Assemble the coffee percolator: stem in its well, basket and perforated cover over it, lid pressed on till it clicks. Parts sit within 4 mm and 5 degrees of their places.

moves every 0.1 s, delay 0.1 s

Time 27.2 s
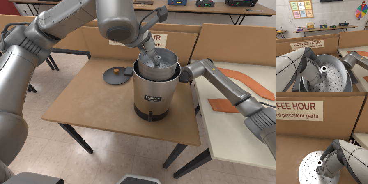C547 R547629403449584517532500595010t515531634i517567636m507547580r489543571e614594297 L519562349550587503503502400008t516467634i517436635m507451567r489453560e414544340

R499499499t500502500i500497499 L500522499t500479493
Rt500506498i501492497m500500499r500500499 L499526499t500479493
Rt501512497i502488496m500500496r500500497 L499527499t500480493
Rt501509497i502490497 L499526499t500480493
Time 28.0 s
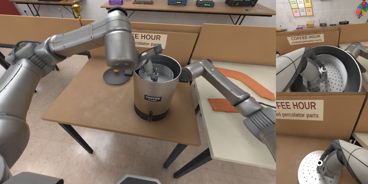C547 R547629403449584517532500595008t515531634i517565636m507547574r489544565e614594297 L519581349550587503503502400008t516467634i517436635m507451567r489453560e411555339

L499501499t500479493
Rt501509498m500500497r500501497 Lt500479493
Lt500479493
Rt501509498m500500497r500501498 L500499499t500479493
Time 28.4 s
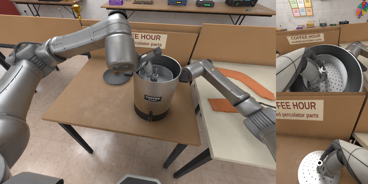C547 R547629403449584517532500595008t515531634i517565636m507547570r489545562e614594297 L519581349550587503503502400008t516467634i517436635m507451567r489453560e411556339

Lt500479493
R499499499i501491497m500501498r500501498 Lt500479493
Lt500479493
Lt500479493
Lt499479493
Lt499479493
Lt499479493
R499494499 Lt500489497i502510497
R499484499 Lt500499500i500501500
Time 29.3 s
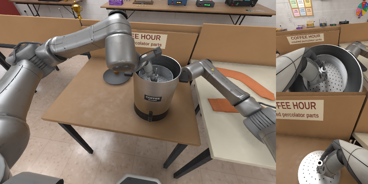C547 R546628403449584517532500595009t515531634i517564635m507548568r489546560e614593298 L519581349550587503503502400008t516467634i517435636m507451567r489453560e411556338

R500471500 L500494499t500501500i500499500
R500458499500499500500i501492498r500501500e502484508 L500487499
R499448498e502479510 L500475499t500500499i500500499e503490503
R499444498500498499500e503473512 L499463498t500501500i500499500
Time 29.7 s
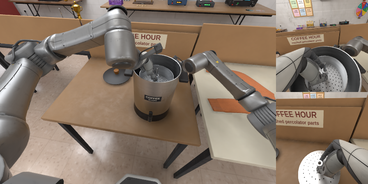C547 R547613402449584517531500595009t515532634i517565636m507548568r489546560e616586300 L519575349550587503503502400010t515469634i517434635m507451567r489453560e412553339

R498442498t501511497i501489496e502472512 L497457500t499505500i499494500m500500502r500501502
R498442497500498500500t502512497i502487496 L494459505t499508500i500490500r500503506
R498442496t502514496i502486495 L485467513500499500500t499509500i500489500m500501506r500503507
R497442494500498500500t502516496i503485495 L474477523500498499500t499510500i500489500m500502508r500502507
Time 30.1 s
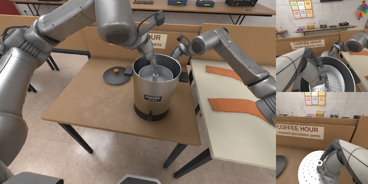C547 R546588402449584516529500596008t515532634i517564636m507548568r489547560e617573305 L516559352549587503503502400022t514476634i517424635m507451570r489456565e410543339

R494443492t502518495i503483494 L465487530500497499500t498510500i499489500m499502508r500501505
R493444489t502518495e495473510 L461495533500497499500t499509500i500490500m499500506
R490448482t502517495 L461503534500496499500t499505500r500500502
R487452474t502517495 L463511534500495499500i500497500m500500502
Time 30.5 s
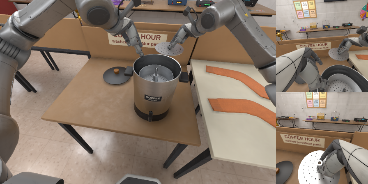C547 R543562395449584515528500596008t516532634i517564636m507548568r489547560e617561308 L498557368551586505509501400039t512487634i516412635m506453580r489457571e396544331

R484459466500501500500 L466517533500494499500
R481467459500502500500 L468523531500493500500
R479476453499502500500 L470528530501492500500
R478484450499502500500e500490501 L471532528501490499500
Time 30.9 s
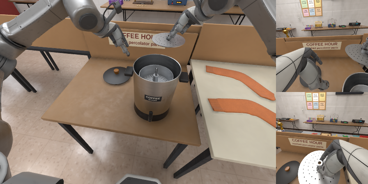C547 R534549378449584517531499595008t516532634i517564636m507548568r489547560e618551308 L485568382550586510519501402039t512487634i516411635m506453580r489457571e386550325

R477493448499502500500e498494502 L473535526500489499500
R476501448499502500500e495497504 L474536525500488500500e493522493
R478510450499502500500e494501505 L475537524501487500500e495522494
R480518455499502500500e492506505 L476538524501486499500
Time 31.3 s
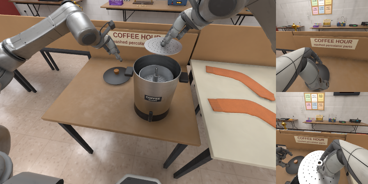C547 R525551357450584519535499594008t516532634i517564636m507548568r489547560e617549309 L473584394549585519536500407039t512487634i516411635m506453580r489457571e382558321

R485524466 L476538523501486499500
R491529481499500500500 L477539522500486500500
R497524492t502514496i502486495 L478540522500486500500
Rt502513497i502487496m500501499 L480540522501486500500
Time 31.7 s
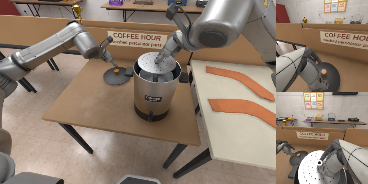C547 R521562350450584519536500593008t516532634i517564636m507548568r489547560e616555310 L463602405545585528554499416039t512487634i516411635m506453580r489457571e382566319

R501502499t501507498i501492498 L484536518501488500500
L490529512501491500500
Rm500500501 L496520507501494500500
Rr500500501 L500508503
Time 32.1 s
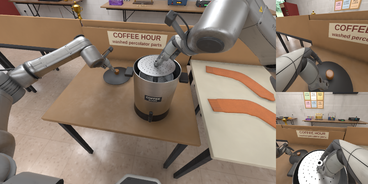C547 R521562350450584519535500594009t515532634i517565636m507549567r489547560e616555309 L459613410542584534563500422039t512487634i516411635m506453580r489457571e384572319

hold
hold
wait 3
R501499498 L501498499
hold
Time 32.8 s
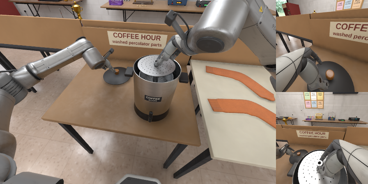C547 R522562350450584519535500594009t515532634i517565636m507549568r489547561e616555309 L459613410542584534564500423039t512487634i516411635m506453580r489457571e384573320

hold
R501499499
hold
L502502500t500497500i500504500
R502499497501501501500 L504507502t501496500i500505500
R503501497502501501500 L507512503i500505500
R503504497502501501500 L509514505500500501500i500505500
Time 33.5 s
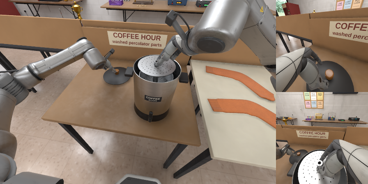C547 R522562349449584520536499593009t515532634i517565636m507549568r489547561e617556309 L460616411542584534564500423034t513484634i516415635m506453580r489457571e386575320

R502507498 L509515505t500499500i500505500
R501508498 L507514505500500500500t500498500i500505500
R500508498 L506511503t500497500i500505500
R500509499 L504507502t501496500i500505500e507509503
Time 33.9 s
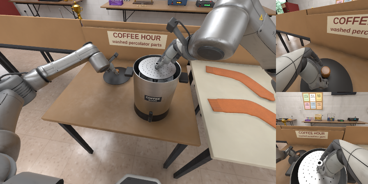C547 R522566349449583522537498593009t515532634i517565636m507549568r489547561e618558308 L463623414541585534563500423028t513482634i516421635m507453580r489457571e390578322

R501511499 L503503501t501496500i500505500e505507502
R501513499 Lt501496500i500505500
R500513499 Lt501496500i500505500
R500512498 Lt501496500i500506500
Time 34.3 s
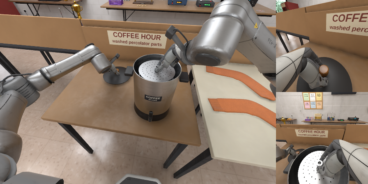C547 R523570349449583522537498593009t515532634i517565636m507549568r489547561e619561307 L464623414541585534563500423022t514478634i516426636m507453580r489457571e391579322

R500509498 Lt501495500i500501500
Li500505499
Lt500490498i501511497m500500497r500500498
Lt501485496i502518494r500500497
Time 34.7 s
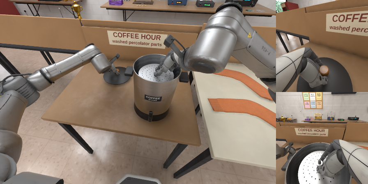C547 R522573349449583521537499593009t515532634i517565636m507549568r489547561e619563306 L464623414541585534563500423018t514475634i516429635m507453578r489457569e391579322

L500499499t501483496i503518495m500500496r500500497
Lt501482496i503518495m500500497r500500497
Lt501481496m500500497r500500497
Rt501504499i501496499 L500494499t502478494i503521493m500500497r500500497
R501499499t500501500i500499500 L500486499t502478494i503522493m500500497r500499497
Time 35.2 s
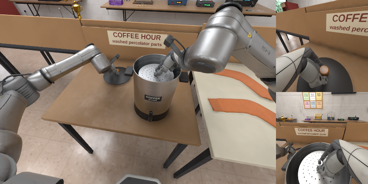C547 R522573349449583521537499593009t515532634i517565636m507549568r489547561e619563306 L464623414541585534563500423018t514475634i517429636m507453574r489457566e391578322

R501495499t500499500i500501500 L501474499500502500500t502477494m500500497r500499497
R501488499 L502461498500504500500t502478494m500500497r500499497
R501477499t500499500i500501500 L502452497500505500500t502478494m500500497
R502467498500499500500t500498500i500502500m500500501r500499501 L503448495500506500500t502478494m500499497r500499498
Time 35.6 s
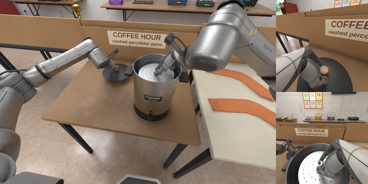C547 R523568349449583521537499593011t515530634i517566636m507549568r489547561e619559307 L464608414543585532560500420018t514475634i517429636m507453570r489455562e388571323

R509463497500496500500t499495500i499508500m500499505r500498505e505483498 L506447493500507500500t502478494
R522465495500493499500t499492500i499510499m500498507r500497507e517487487 L508447491500508500500t502478494m500499499r500498499
R534471493499492499500t498490500i499511499m499500505r500498507e528492477 L511448489500508500500t502478494
R542476491499491499500i500508500m499501504r500499505e534498469 L514448486500508500500t502478494
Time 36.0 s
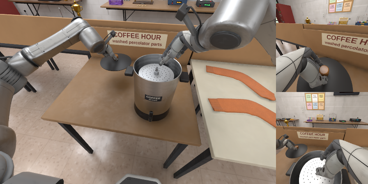C547 R529555348449584518530498595021t514524634i516574635m507547574r489544567e626552302 L467589411546585528552500415018t514475634i517429636m507452568r489454560e387560324

R546481490500492499500t499497500m500500502r500500503 L516451483500508500500t502478494
R548484490500494499500i500502500m500500502 L517453481500508500500t502478494
R548486489499497499500t500502500m500500502 L519455478500509500500t502478494e507485506
R548486489499499499500m500499503 L521457476500509500500t502478494
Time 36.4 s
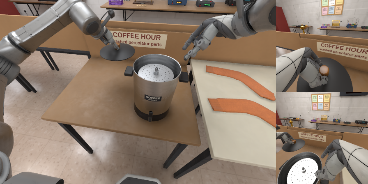C547 R551547343449585511520499598029t513519634i516581635m507548577r489543571e640552286 L475566402549585521540500408018t514475634i517429636m507452568r489453560e388551326

R546486489499501498500m500500502e521497466 L524461473500508500500t502478494
R546486489499504498500m500500502e518497468 L526464471500508500500t502478494
R541486489499504499500m500500501 L527467468499509500500t502478494
R534487491499504499500 L528471466499509500500t502478494
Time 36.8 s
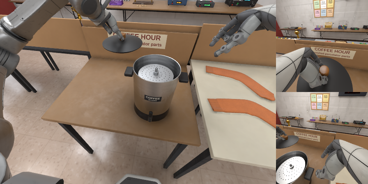C547 R570541339450586512523500597028t514521634i516581635m507547580r489543571e648551271 L486551390551585515528500404018t514475634i517429636m507452568r489453560e392544330

R522490494 L529476464500508500500t502478494
R509495497 L530482462500508499500t502478494
L531488461500508499500t502478494
L532494461499507500500t502478494
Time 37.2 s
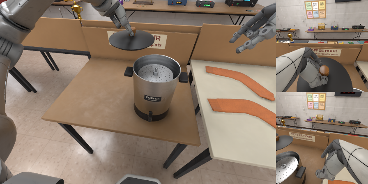C547 R576539338451586513526500597028t514521634i516581635m507547580r489543571e650549267 L499543374553585509517501401018t514475634i517429636m507452568r489453560e399539333

R499499499 L533499460499507500500t502478494
L534504460500507500500t502478494
L531510462500506500500t502478494e526503511
L528515466499505500500t502478494e526508511
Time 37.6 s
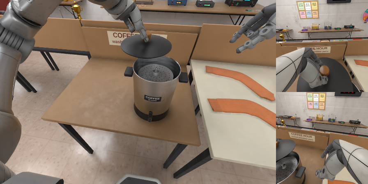C547 R576539338451586513526500597028t514521634i516581635m507547580r489543571e650549267 L513545357553585504508501400018t514475634i517429636m507452568r489453560e409537338

L520519475499504500500t502478494
L510523486500503500500t502478494
L502520495t502478494
L498509498t502478494
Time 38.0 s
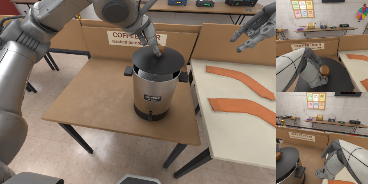C547 R576538338451586513526500597028t514521634i516581635m507547580r489543571e650549267 L519554350553585502503500400018t514475634i517429636m507452568r489453560e414541340

L498501499t502478494
L499499499t502478494
Lt502478494
Lt502478494
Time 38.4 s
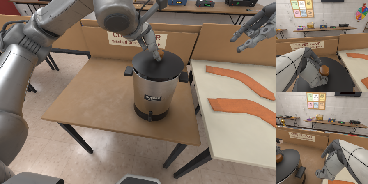C547 R576538338451586513526500597028t514521634i516581635m507547580r489543571e650549267 L519555350553585502503500400018t514475634i517429636m507452568r489453560e414542340

Lt502478494
R497499499 L497499499t502478494
Lt502478494
Lt502478494
Lt502478494
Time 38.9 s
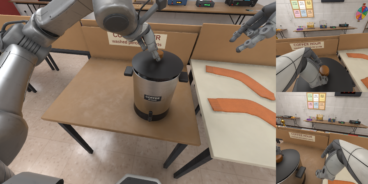C547 R576538338451586513526500597028t514521634i516581635m507547580r489543571e650549267 L519555350553585502503500400018t514475634i517429636m507452568r489453560e413542340

Lt502478494
L498499500500500499500t502478494
L498501500t502478494
L498503499500500498500t502478494
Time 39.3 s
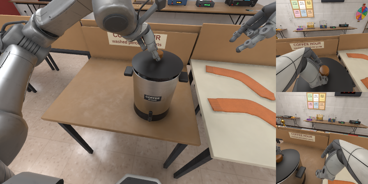C547 R576538338451586513526500597028t514521634i516581635m507547580r489543571e650549267 L519555350554584502503500400018t514475634i517429636m507452568r489453560e413543340

L498505498t502478494
L498506499499500499500t502478494
L498507499t502478494
L499507499t502478494
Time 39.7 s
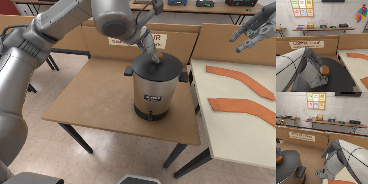C547 R576538338451586513526500597028t514521634i516581635m507547580r489543571e650549267 L519558350555584501503499400018t514475634i517429636m507452568r489453560e412545339

L499507499t502478494
L499508499t502478494
L499510499t502478494
L499512500500501500500t502478494
